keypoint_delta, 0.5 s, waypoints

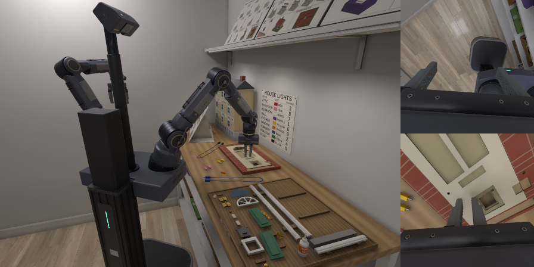R 262 529 1156, 0 100 0, 96 0 -27, 16. L -533 240 1398, 0 100 0, 94 0 -34, 110. Base. Camera 1471, -1 32 95, 100 3 0

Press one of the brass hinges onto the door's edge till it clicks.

R491499397512501518489501483 L500500500500500500500500500 B500500500
